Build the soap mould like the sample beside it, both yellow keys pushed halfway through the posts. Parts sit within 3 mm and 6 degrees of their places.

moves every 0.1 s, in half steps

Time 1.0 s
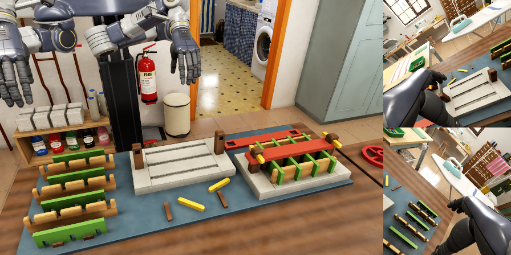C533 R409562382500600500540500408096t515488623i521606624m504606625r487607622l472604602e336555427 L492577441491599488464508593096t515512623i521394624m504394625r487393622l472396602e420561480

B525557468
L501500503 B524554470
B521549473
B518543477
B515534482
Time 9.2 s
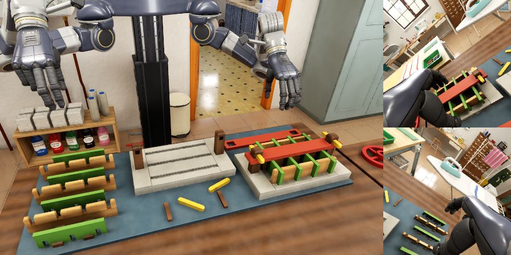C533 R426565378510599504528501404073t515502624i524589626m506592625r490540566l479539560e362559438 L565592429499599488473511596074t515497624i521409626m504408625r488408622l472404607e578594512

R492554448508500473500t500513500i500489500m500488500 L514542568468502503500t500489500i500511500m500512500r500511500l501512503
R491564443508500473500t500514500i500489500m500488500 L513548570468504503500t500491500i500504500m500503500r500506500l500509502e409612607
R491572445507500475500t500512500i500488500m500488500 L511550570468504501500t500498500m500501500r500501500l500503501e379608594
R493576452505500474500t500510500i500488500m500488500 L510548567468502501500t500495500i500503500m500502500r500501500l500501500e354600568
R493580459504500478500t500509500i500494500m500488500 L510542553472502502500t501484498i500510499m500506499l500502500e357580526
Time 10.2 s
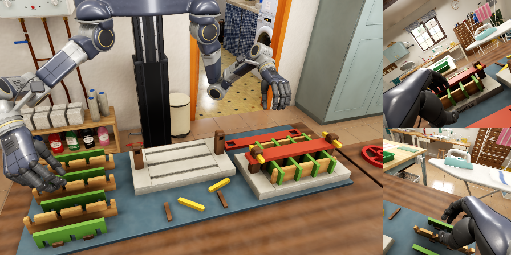C533 R424608356546588514529501404021t515528624i523564625m506564625r490540566l479539559e368591442 L570608449497588452474545585055t515488624i521418625m504418625r488418622l472416609e533631537

R498582493i500501500r499500500 L499500504
R499578496499500496500m500501500r500500501l500500501
R499562498r501500500
R498544499500502500500
R499522502
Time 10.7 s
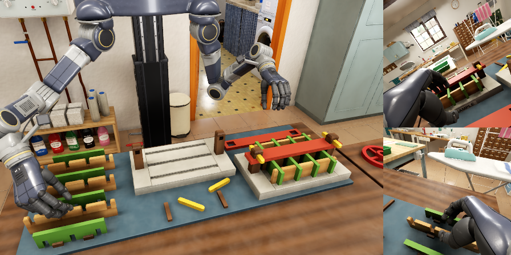C533 R424626354548586515528501404022t515528624i524566626m506565625r490540566l479539560e372600445 L570608449497588452474545585055t515488624i521418625m504418625r488418622l472416609e532631537

R501506502
hold
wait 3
R499496504
hold
R499496504
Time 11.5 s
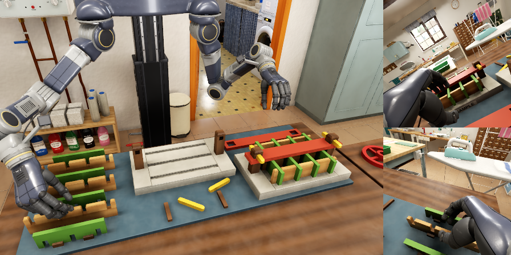C533 R424626355548587514528500404022t515528624i524566626m506565625r491540566l479539560e372600445 L570608449497588452474545585055t515488624i521418625m504418625r488418622l472416609e533631537

hold
hold
R501516502
R501534504e502510507
R499538504e502510507
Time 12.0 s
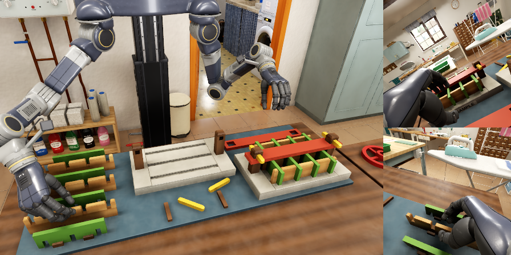C533 R424630355548587515528501404022t515528624i524566626m506565625r491540566l479539560e372602446 L570608449497588452474545585055t515488624i521418625m504418625r488418622l472416609e533631537

R498532501t500504500i500495500m500496500
R499520502t500505500
R501508502t500505500i500494500m500495500
Rt500505500i500494500m500495500
Rt500504500i500494500m500495500
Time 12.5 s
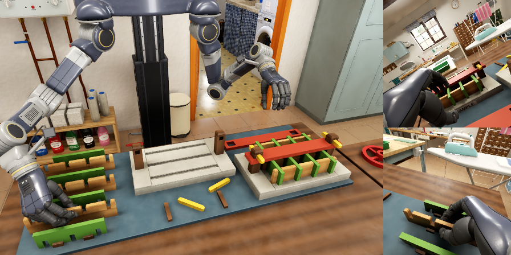C533 R424634355548587515528501404009t515534625i524558626m506559625r491540566l479539560e373603447 L570608449497588452474545585055t515488624i521418625m504418625r488418622l472416609e533631537

Rt500505500i500494500m500495500
Rt500500499i500499499m500498500
Rt500508497i499496498m500498498l500500499
Rt501515495i498493497m500495497r500500497l500500497
Rt502519494i498491497m500493497l501500497
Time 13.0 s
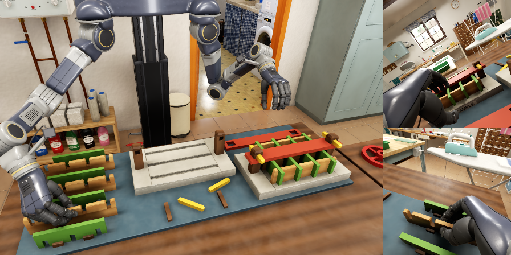C533 R424634355548587515528501404005t515536624i524556626m506557625r491540564l479539558e373603447 L570608449497588452474545585055t515488624i521418625m504418625r488418622l472416609e533631537

Rm499493497r500500497
R499496502r499500497l501501498
R499484502i498490496l500500498
R499468502t502516494r500500497l500500498
R499452502r500501497l500500498
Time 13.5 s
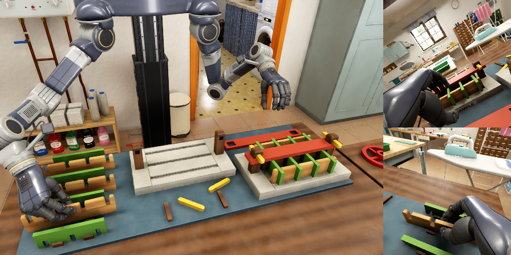C533 R424630355548587514528500404005t515536624i524556626m505557625r490540560l479540555e372602446 L570608449497588452474545585055t515488624i521418625m504418625r488418622l472416609e533631537

R503442505
R519446514m500492496r500501497l500501498
R539458524e494492498
R564470537e499502502
R584480549r500501499l500501498e507512504
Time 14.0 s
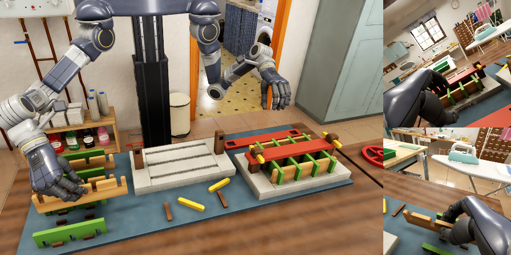C533 R435619361548587514528500404005t515536624i524556625m506557625r490541557l478541552e371600446 L570608449497588452474545585055t515488624i521418625m504418625r488418622l472416609e533631537

R594490556e513516504
R596494557e516516501
R594498556r499501499e522516496
R594502556500498500500e525514493
R594502556e530512490
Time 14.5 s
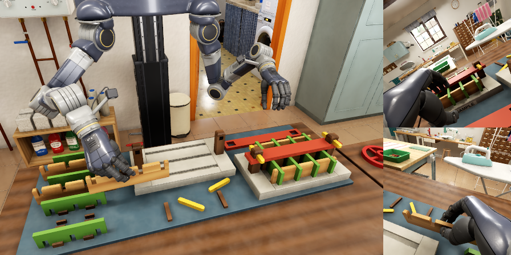C533 R461618376547587515529500404005t515536624i524556625m506557625r490543556l478542551e376604445 L570608449497588452474545585055t515488624i521418625m504418625r488418622l472416609e533631537

R594502556e535510487
R592504556e538510484
R592504556e543508481
R590506555e547506480
R585506551e549504483
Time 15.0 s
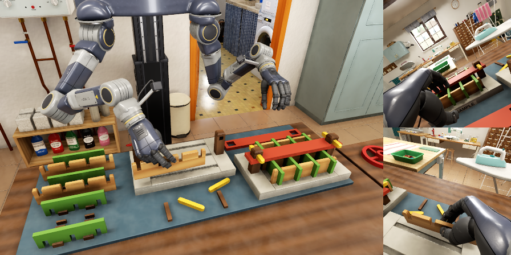C533 R487620391548587515529500404005t515536624i524556625m506557625r490543556l478542551e387606441 L570608449497588452474545585055t515488624i521418625m504418625r488418622l472416609e533631537

R568506540e541504487
R546506530499500498500e529502492
R521504514
R505500505
R498500501500500500500
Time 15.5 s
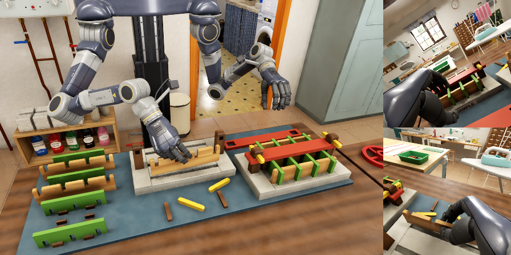C533 R496621396548586514529500404005t515536624i524556625m506557625r490543556l478542551e394607439 L570608449497588452474545585055t515488624i521418625m504418625r488418622l472416609e533631537

R498498501
R498502501
R495518505502504501500
R491534508502508501500
R494532507502506501500
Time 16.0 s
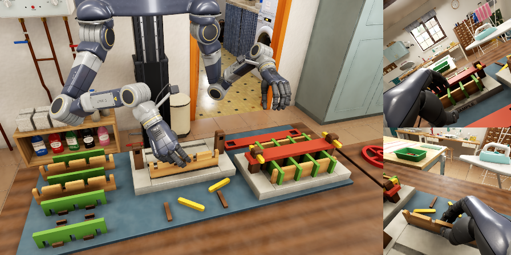C533 R495626397548586514525501403005t515536624i524556625m506557625r490543556l478542551e394610441 L570609449496588452474545585055t515488624i521418625m504418625r488418622l472416609e533631537

R497522503500504500500t503517494
R498512501
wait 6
R498500501
hold
hold
R498498501
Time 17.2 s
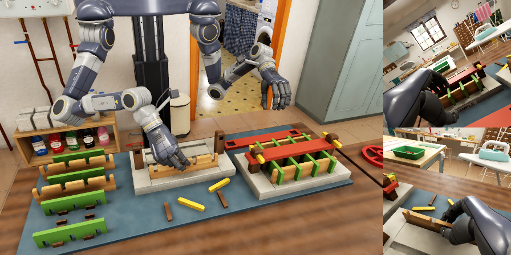C533 R495629397548587513524501403005t515536624i524556625m506557625r490543556l478542551e394612443 L570608449496588452474545585055t515488624i521418625m504418625r488418622l472416609e533631537

Rt503513496i498493498m500494498
R498500501t501504499i499498499m500498499
R498502501t500499500i500501500m500501500
Rt500498500i500502500m500502500
R499502502t500497500i500503500m500503500
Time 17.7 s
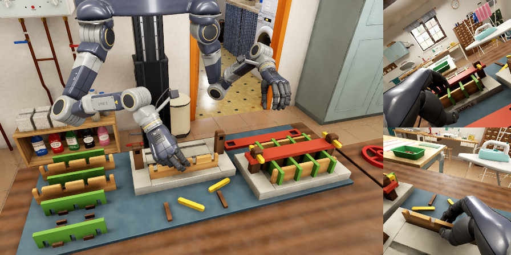C533 R495629397548587513524501403009t515534625i524558626m506559625r490543556l478542551e394612443 L570608449497588452474545585055t515488624i521418625m504418625r488418622l472416609e533631537

Rt500496500i500504500m500504500
Rt500495500i500506500m500505500r500499504l500498504
Rt500497500l500499503
Rr500498507l501498505
Rr500500504l501499503
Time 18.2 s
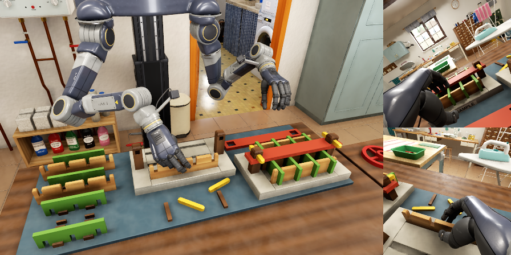C533 R495629397548587513524501403020t515529625i524564626m506564625r490541562l478539555e394612443 L570608449497588452474545585055t515488624i521418625m504418625r488418622l472416609e533631537

R498496501t500499500i500501500m500502500r500500503l501500503
R498484501r500500502l501500504
R494468500m500501500r500500502l500500502
R480452496r500500502l500500502e488476482
R460444493l500500501
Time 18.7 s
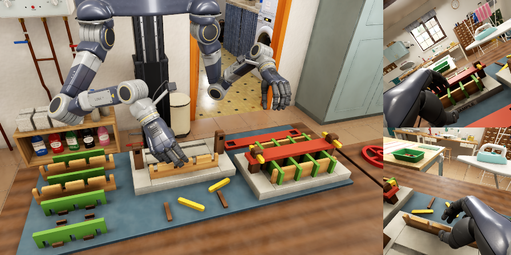C533 R492621396548587513524501403022t515529625i524565626m506566625r490541565l479539559e393609441 L570609449496588452474545585055t515488624i521418625m504418625r488418622l472416609e533631537

R430450484500498500500r500499501
R404464479
R393478475500498500500e435496531
R391488475e438498536
R393494475500498500500e445502540
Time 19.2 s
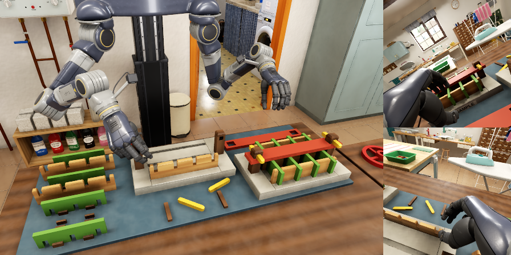C533 R465614390548587513526501403022t515528625i524565626m506566625r490540566l479539560e378607447 L570608449496588452474545585055t515488624i521418625m504418625r488418622l472416609e533631537

R393498475e453502541
R393502474500498500500e459500540
R393506475e464500538
R391510475500498500500e469500535
R393514475e475500530
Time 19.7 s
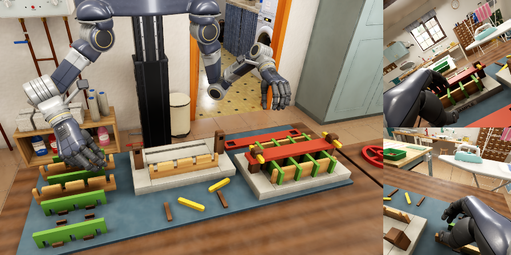C533 R435616382548586514527500404022t515528625i524565626m506566625r490540566l479539560e366608458 L570608449497588452474545585055t515488624i521418625m504418625r488418622l472416609e533631537

R398524477500498500500e480500526
R410532479e488502521
R437538486499498502500
R466538494
R488522499
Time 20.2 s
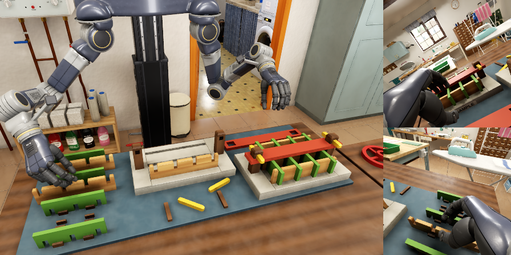C533 R417625378548586515529501404022t515528625i524565626m506566625r490540566l479539560e364609464 L570608449497588452474545585055t515488624i521418625m504418625r488418622l472416609e533631537

hold
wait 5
R501498502
hold
hold
R499502502
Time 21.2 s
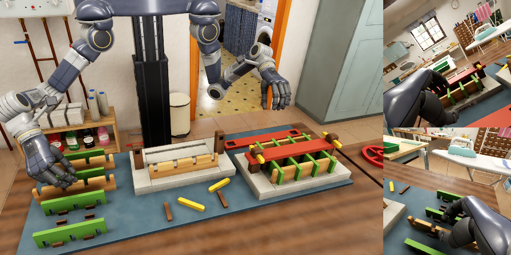C533 R418625378548587515528501404022t515528625i524565626m506566625r490540566l479539560e364610465 L570608449497588452474545585055t515488624i521418625m504418625r488418622l472416609e533631537

R499518502
R499534502
R499538502
R499532502t500505500i500495500m500496500
R499520502498500499500i500494500m500495500
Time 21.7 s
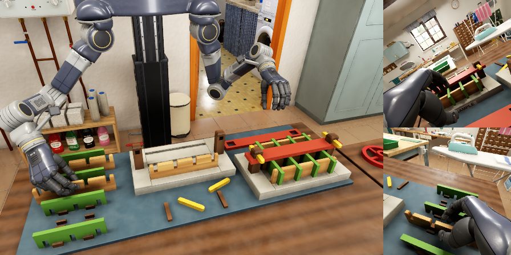C533 R417633378548587515528501404020t515529625i524564626m506565625r490540566l479539560e366613467 L570608449497588452474545585055t515488624i521418625m504418625r488418622l472416609e533631537

R499508504t500505500i500494500m500495500
Rt500505500i500493500m500495500
Rt500505500i500493500m500495500
Rt500501500m500495500
Ri499499499m500495500
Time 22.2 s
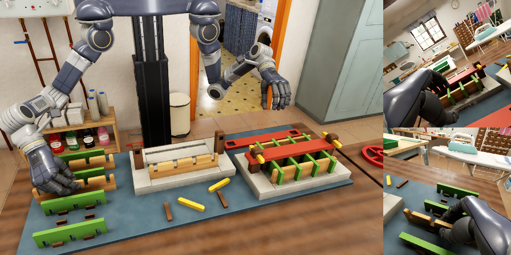C533 R417634378548587514528500404007t515534625i525556627m506557626r490540566l479539560e367614468 L570608449497588452474545585055t515488624i521418625m504418625r488418622l472416609e533631537

Rt500507498i499495498m500499499
Rt501515496i498493498m500497498r500500498l500500498
Rt502521493i498490497m499494496r500500497
Rt502520493i497488496m499492496r500500497l501500497
R501498502r500500497
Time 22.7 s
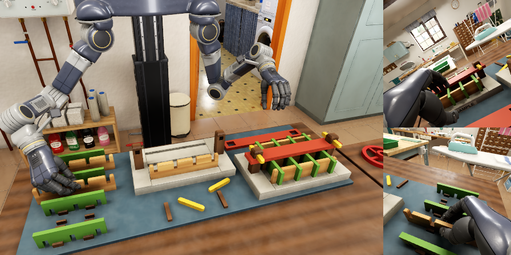C533 R417634378548587514528500404005t515536625i524555627m506556625r490540563l479539557e367614468 L570608449497588452474545585055t515488624i521418625m504418625r488418622l472416609e533631537

R501484502r500500497l501501498
R499468502r500500497l501501498e488484490
R499452502e484476485
R499438502r500501497l500500498e483474480
R500416500e481464474
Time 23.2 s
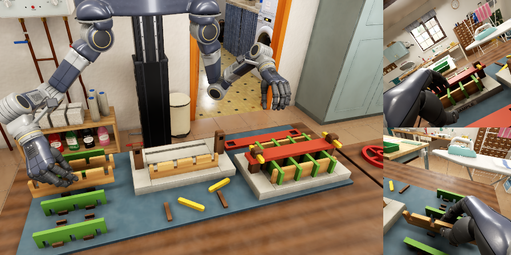C533 R417625378548587514528500404005t515535625i524555627m506556625r490540559l479540554e364610465 L570608449497588452474545585055t515488624i521418625m504418625r488418622l472416609e533631537

R501398502r500501497l500500498e478454467
R501390502e477446462
R503392503e480442461
R516404509r500501499l500501499e487448465
R532424518e496462472
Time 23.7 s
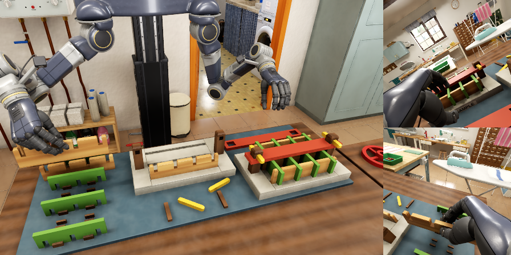C533 R419597378548587514528500404005t515535625i524555627m506556625r490541557l479541552e358595455 L570608449497588452474545585055t515488624i521418625m504418625r488418622l472416609e533631537

R562452530e505478476
R587474539501502498500r499502499l500501499e512492479
R598484545e520496474
R601486546500502500500e524492467
R601488546e530488461
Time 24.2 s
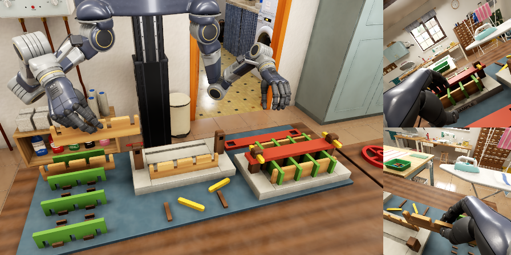C533 R442589388548587514527500404005t515535625i524555627m506556625r490543555l478542551e362592448 L570608449497588452474545585055t515488624i521418625m504418625r488418622l472416609e533631537

R601490546e535484456
R601488546501502498500e543480452
R601488548e550476450
R601488548e557472448
R599488547500502500500
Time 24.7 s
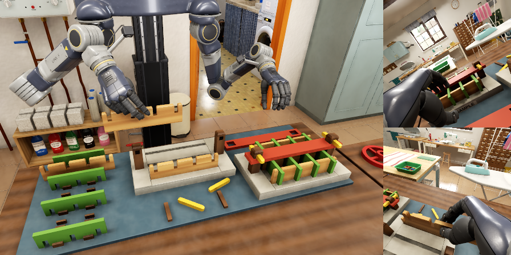C533 R470586401548586514526500404005t515535625i524555627m506556625r490543555l478542551e374586435 L570608449497588452474545585055t515488624i521418625m504418625r488418622l472416609e533631537

R596490544
R590498540
R568522532e550496479
R542548520501502498500
R518578511
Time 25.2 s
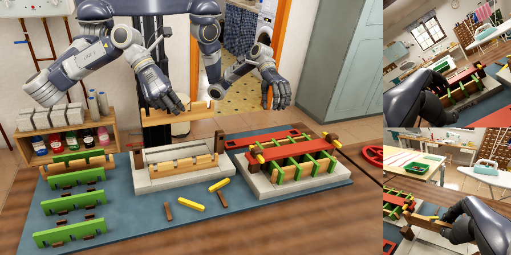C533 R491591410549586513525501403005t515535625i524555627m506556625r490543555l478542551e390584427 L570609449496588452474545585055t515488624i521418625m504418625r488418622l472416609e533631537

R503600505e487562532 L498498501
R496606501e479562538
R496602501e483558539
R497582503
R499556504
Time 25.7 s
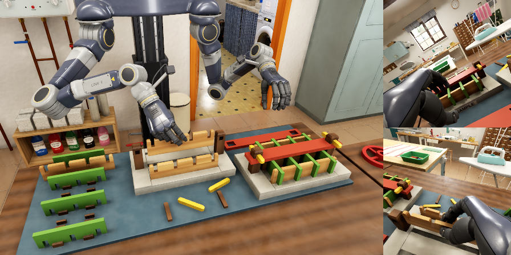C533 R492617410549586513525501403005t515535625i524555627m506556625r490543555l478542551e386600436 L570608449496588452474545585055t515488624i521418625m504418625r488418622l472416609e533631537

R498528501
hold
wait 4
R498498501
hold
hold
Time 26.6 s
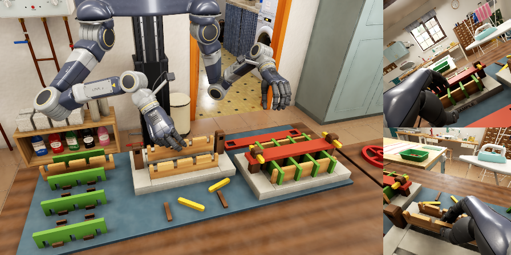C533 R492621410549586513525501403005t515535625i524555627m506556625r490543555l478542551e385602438 L570608449497588452474545585055t515488624i521418625m504418625r488418622l472416609e533631537

hold
R495518505502500501500
R491534508
R494534507502502499500
R496524505e495508511
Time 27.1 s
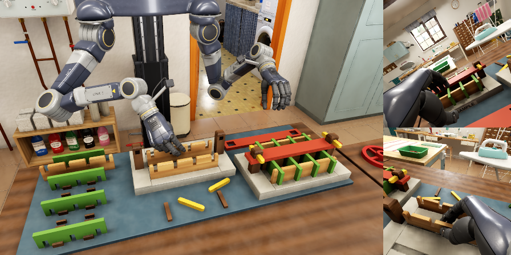C533 R491628411549586514524502403005t515535625i524555627m506556625r490543555l478542551e384605441 L570608449497588452474545585055t515488624i521418625m504418625r488418622l472416609e533631537

R498512501
hold
hold
hold
R499500502t501510497i499494498m500496498
R499502502t501500500i500499500m500499500
